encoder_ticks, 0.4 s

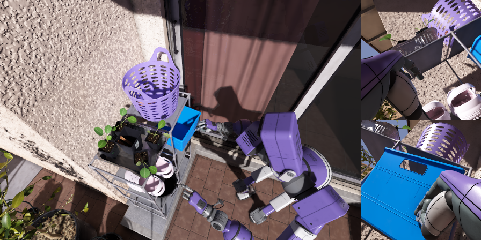R joints -16 11 49 131 29 14 16, 332 -485 780, 86 -35 -38, 35 -15 93, 0, tips 22 44 81, 18 46 124, 6 43 75, -10 40 66. L joints 81 22 -55 104 27 -5 20, 577 -142 830, 47 -78 -41, -22 34 -91, 67, tips 16 24 118, 21 -84 126, 5 -32 81, -9 -28 75. Torso joints 193. Camera 654 128 1826, -20 -56 -80, -92 40 -5
1869,2170,2609,3542,2381,2211,2227,0,22,44,81,18,46,124,6,43,75,-10,40,66,2971,2300,1421,3232,2359,1988,2280,67,16,24,118,21,-84,126,5,-32,81,-9,-28,75,193

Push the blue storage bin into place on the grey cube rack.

1908,2213,2615,3504,2387,2187,2230,0,22,44,80,17,49,125,6,43,75,-10,40,67,2972,2300,1421,3232,2359,1988,2280,68,15,25,118,21,-84,126,5,-34,77,-9,-32,68,193
